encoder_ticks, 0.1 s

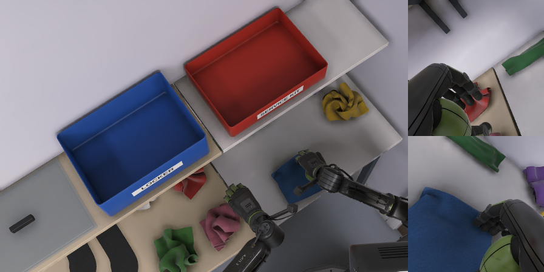R joints 13 19 -31 105 -2 -78 43, 470 -157 24, 0 0 -100, 99 -15 0, 73, tips 15 3 124, 21 91 126, 4 90 125, -13 91 122, -28 92 108. L joints 44 34 -70 120 -3 -83 74, 491 89 152, 37 0 -93, -93 0 -37, 34, tips 15 -22 124, 21 -71 125, 4 -71 125, -13 -71 122, -27 -73 109. Torso joints 473. Base. Camera 50 321 1932, 36 -13 -92, -55 -83 -10
2191,2268,1696,3247,2027,1162,2539,73,15,3,124,21,91,126,4,90,125,-13,91,122,-28,92,108,2547,2438,1246,3412,2010,1103,2894,34,15,-22,124,21,-71,125,4,-71,125,-13,-71,122,-27,-73,109,473,0,0,2048

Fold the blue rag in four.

2190,2267,1696,3244,2026,1166,2540,73,15,3,124,21,91,125,4,91,125,-13,91,122,-28,93,108,2547,2438,1246,3412,2010,1103,2894,33,15,-22,124,21,-71,125,4,-72,125,-13,-71,121,-28,-73,110,473,0,0,2048
